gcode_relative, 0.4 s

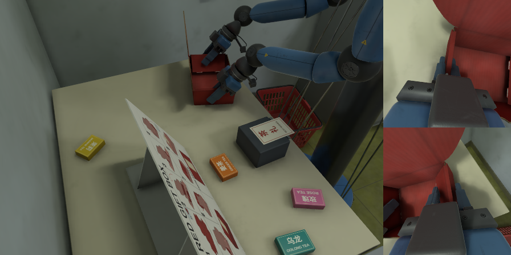R 452 -198 854, 63 18 -75, 9 -98 -17, 41. L 428 17 832, 63 6 -77, 10 -99 0, 13. Base. Camera 468 855 1537, 3 -70 -72, -100 -4 0

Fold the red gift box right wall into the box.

T1 G91 G1 X1.1 Y-6.8 Z-17.6 A-7.1 B-0.8 C0.1 S31.1
T2 G91 G1 X0.0 Y0.0 Z0.0 A0.0 B0.0 C0.0 S3.9
